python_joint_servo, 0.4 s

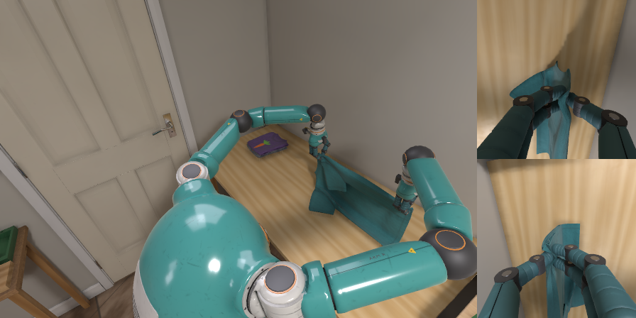R joints 116 58 -81 75 94 -84 -135, 641 -194 952, 17 0 -98, -98 3 -17, 0, tips 0 -13 144, 12 1 145, -12 1 146. L joints 117 56 -81 73 -86 84 42, 646 191 955, 17 1 -98, 98 -2 17, 0, tips 0 20 143, 12 5 144, -12 4 143. Torso joints 406. Base. Camera -81 -427 1654, 37 72 -59, 84 -53 -12
right.servo_j([2.024, 1.004, -1.408, 1.317, 1.643, -1.462, -2.351])
right.gripper.move(0.000)
right.move_thumb(0.000, -0.013, 0.144)
right.move_index(0.012, 0.001, 0.145)
right.move_middle(-0.012, 0.001, 0.146)
left.servo_j([2.036, 0.981, -1.415, 1.281, -1.494, 1.468, 0.728])
left.gripper.move(0.000)
left.move_thumb(0.000, 0.020, 0.143)
left.move_index(0.012, 0.005, 0.144)
left.move_middle(-0.012, 0.004, 0.143)
torso.move(0.406)
base.move(0.000, 0.000, 0.000)

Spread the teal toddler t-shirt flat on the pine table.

right.servo_j([1.990, 1.029, -1.411, 1.392, 1.604, -1.413, -2.301])
right.move_thumb(0.000, 0.015, 0.128)
right.move_index(0.012, -0.018, 0.134)
right.move_middle(-0.012, -0.022, 0.133)
left.servo_j([2.009, 0.983, -1.421, 1.301, -1.525, 1.421, 0.735])
left.move_thumb(0.000, -0.004, 0.133)
left.move_index(0.012, 0.022, 0.133)
left.move_middle(-0.012, 0.019, 0.134)
